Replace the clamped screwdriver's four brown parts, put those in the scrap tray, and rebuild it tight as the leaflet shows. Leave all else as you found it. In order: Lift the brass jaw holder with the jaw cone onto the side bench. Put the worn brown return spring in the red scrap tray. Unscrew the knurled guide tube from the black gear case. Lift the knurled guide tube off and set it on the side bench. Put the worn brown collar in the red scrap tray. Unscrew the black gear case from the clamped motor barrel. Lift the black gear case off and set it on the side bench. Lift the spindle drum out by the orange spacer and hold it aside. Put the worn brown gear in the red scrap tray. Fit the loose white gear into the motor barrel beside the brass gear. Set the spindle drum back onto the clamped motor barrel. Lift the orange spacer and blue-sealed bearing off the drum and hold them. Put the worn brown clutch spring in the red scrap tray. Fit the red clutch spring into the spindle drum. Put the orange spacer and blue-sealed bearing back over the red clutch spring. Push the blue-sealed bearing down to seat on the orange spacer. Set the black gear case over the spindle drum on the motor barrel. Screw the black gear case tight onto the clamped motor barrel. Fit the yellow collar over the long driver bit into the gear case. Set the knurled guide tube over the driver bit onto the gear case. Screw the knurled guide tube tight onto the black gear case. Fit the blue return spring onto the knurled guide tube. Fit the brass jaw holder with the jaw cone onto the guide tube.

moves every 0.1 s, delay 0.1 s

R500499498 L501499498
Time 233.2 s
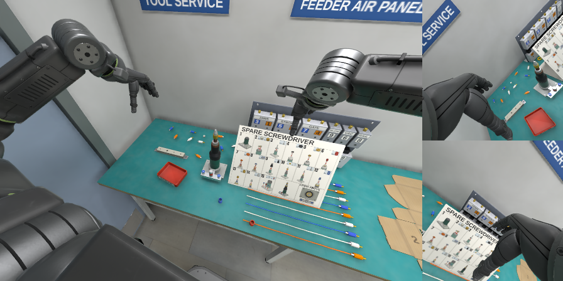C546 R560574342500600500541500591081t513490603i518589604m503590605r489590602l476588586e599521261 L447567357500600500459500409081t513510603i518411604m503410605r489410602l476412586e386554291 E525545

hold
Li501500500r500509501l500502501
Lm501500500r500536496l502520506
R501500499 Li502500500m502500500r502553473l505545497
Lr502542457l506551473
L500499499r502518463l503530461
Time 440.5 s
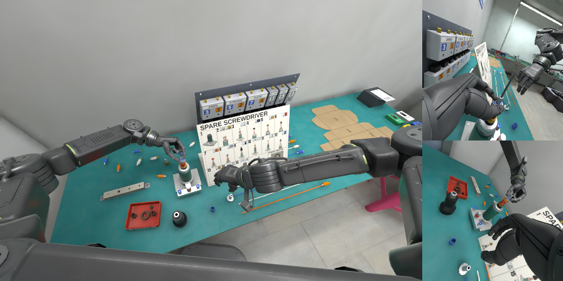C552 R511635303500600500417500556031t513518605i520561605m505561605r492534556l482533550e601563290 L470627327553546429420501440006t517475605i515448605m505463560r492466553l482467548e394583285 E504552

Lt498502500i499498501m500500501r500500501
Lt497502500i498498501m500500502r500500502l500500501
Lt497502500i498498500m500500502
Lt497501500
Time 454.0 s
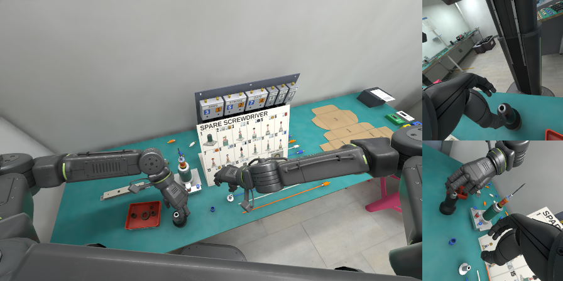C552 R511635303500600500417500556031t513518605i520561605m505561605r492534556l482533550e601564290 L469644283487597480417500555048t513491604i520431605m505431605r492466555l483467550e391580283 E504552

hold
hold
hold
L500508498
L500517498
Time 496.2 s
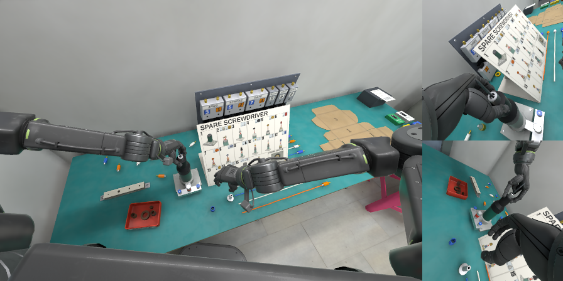C552 R511635303500600500417500556031t513518605i520561605m505561605r492534556l482533550e601563290 L469629326518598490464497407026t526481604i520439605m502444604r491465547l482465543e390548290 E504552

L502499497498490500500t500501500i500499500m500499500r500501500
L502499497498487500500t500501500i500498500m499498500r500501500
L502499496499482500500t500501499i500498500m499498500
L503499497499478500500t500501499i500498500m499498500
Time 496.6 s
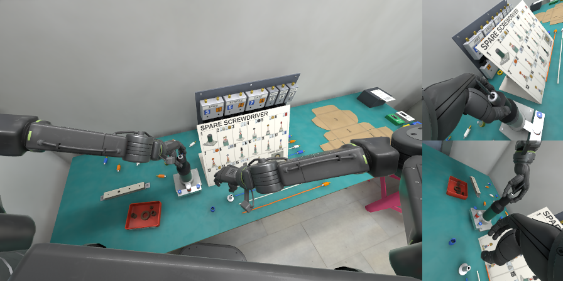C552 R512635303500600500417500556031t513518605i520561605m505561605r492534556l482533550e601563290 L470629326519598490472495404031t526483604i519438605m502442604r491465547l482465543e390550289 E504552

L503499497500476500500t497507500i500494500m500493500r500500501l500501501
L502500498500476500500t492508501i500492500m502488501r500501503l501503503
L501500498500482500500t490506501i500495500m503491501r500501506l500501503
Lt492502500i501500500m503497500l500501503
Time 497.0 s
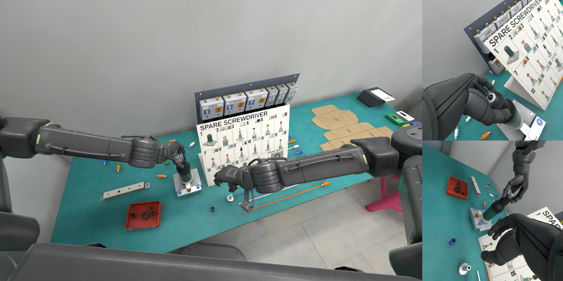C552 R511635303500600500417500556031t513518605i520561605m505561605r492534556l482533550e601563290 L470629326521598494499495400046t521490604i519430605m503432605r492466549l482467545e392555292 E504552

Lt495500500i500502500m502501500l500499503
Lt497499500r500500502
Lr500500502l500500502
hold
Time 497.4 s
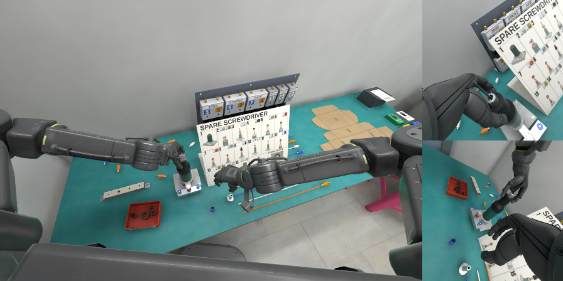C552 R511635303500600500417500556031t513518605i520561605m505561605r492534556l482533550e601563290 L470629326522598496505494400046t514490604i520431605m505431605r492467555l482466548e393555293 E504552

Lt499497500i500503500m500503500l501501502
L500499499500501500500t499495500i500505500m500505500
L500499499500502500500i500505500m500505500
L500499499500503500500t500496500i500505500m500505500
L500500499500503500500t500496500i500505500m500505500
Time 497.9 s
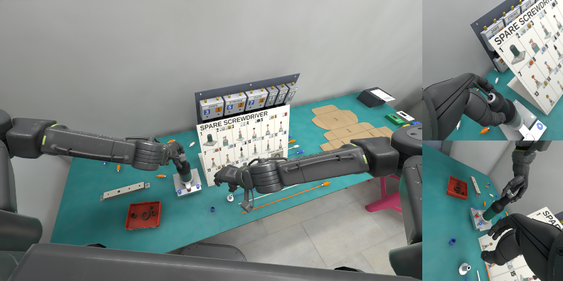C552 R511635303500600500417500556031t513518605i520561605m505561605r492534556l482533550e601563290 L470629326521598495504494400037t513486604i520436605m505436605r492467555l482467550e393555293 E504552

L501500499500504500500t500496500i500505500m500505500
L501499499500506500500t500499500i500501500m500501500
L501499499501510500500t501483496i499508498m500507497r500499499l500500499
L500499499501514500500t503468488i499516495m500515494r500500498l500500498
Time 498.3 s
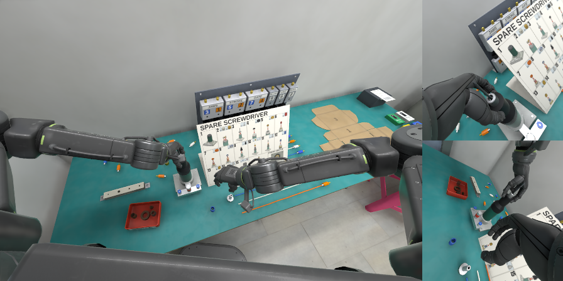C552 R511635303500600500417500556031t513518605i520561605m505561605r492534556l482533550e601563290 L470629326521598494499494400033t513484605i520438606m505439605r492467555l482467550e392554292 E504552

L501499500501519500500t504459481i498522493m499520492r500500497
L501499500500523500500l501500498
L501499500500525500500t501459481i498523493m500520492r500500498l501500498
L501499500500525500500i498523492r500500498e495494494
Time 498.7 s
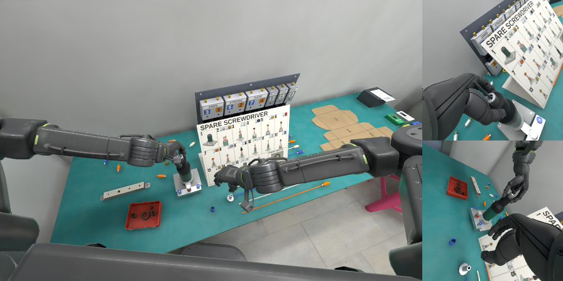C552 R511635303500600500417500556031t513518605i520561605m505561605r492534556l482533550e601563290 L470629326520598491482495402029t517482604i519440605m503441604r492466552l482467548e390553290 E504552

L502499500500518500500t499459480r500500498l500500498
hold
Lt494459480m500517493r500500498l500500498
L504499497499503499500
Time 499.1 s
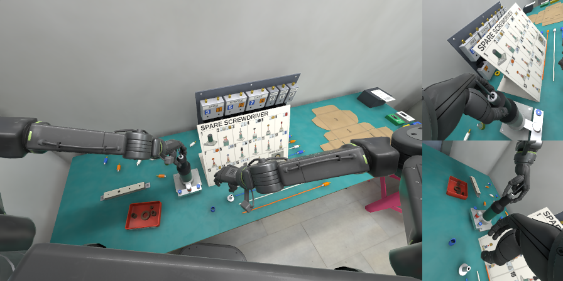C552 R512635303500600500417500556031t513518605i520561605m505561605r492534556l482533550e602563290 L470629326517598488463495407028t521482605i519440605m504443604r492467550l482467545e389552288 E504552

L503499498t492459479m501516493r500499498l500499498
hold
hold
L503499498t491459479r500499499l500499499
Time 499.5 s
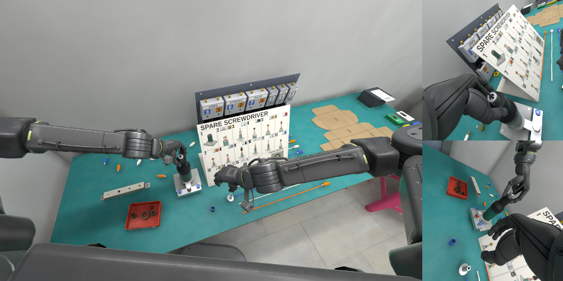C552 R512635303500600500417500556031t513518605i520561605m505561605r492534556l482533550e601563290 L470629326518598487462495408028t520482604i518440605m503443604r492466548l482466543e389552288 E504552

L503499498500502500500
L503499498499509500500t490459479e499501500
L503499498499516500500
L503499499499522500500t489459479r499499500e500497500
L503499499500523499500
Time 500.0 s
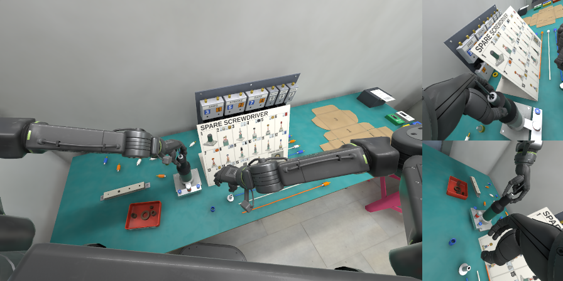C552 R512635303500600500417500556031t513518605i520561605m505561605r492534556l482533550e601563290 L470629326517598486457495410028t520482604i518440605m503443604r492465547l482465542e389552288 E504552

L504499498500519499500e503496503
Le501497502
hold
hold
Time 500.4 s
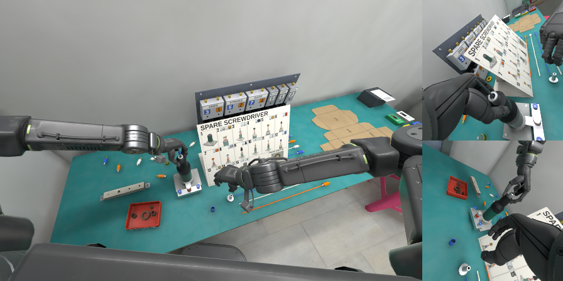C553 R512635303500600500417500556031t513518605i520561605m505561605r492534556l482533550e601563290 L470629326514598484441496419026t525481604i517440605m502445604r491464547l482465542e388552287 E504552

hold
hold
L501499499500500500500t486459479i501523492
hold
hold
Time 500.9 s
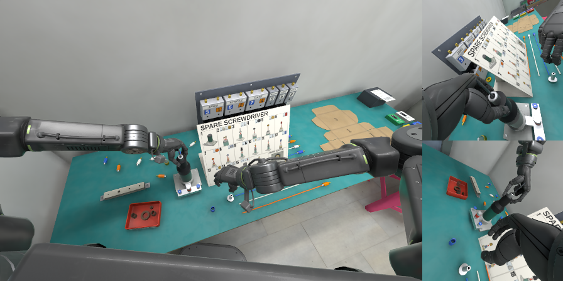C552 R512635303500600500417500556031t513518605i520561605m505561605r492534556l482533550e601563290 L470629327514598485441496419026t525482604i518440605m503445604r491464547l482465542e388552287 E504552

L502499498
L501499499500500500500
hold
hold
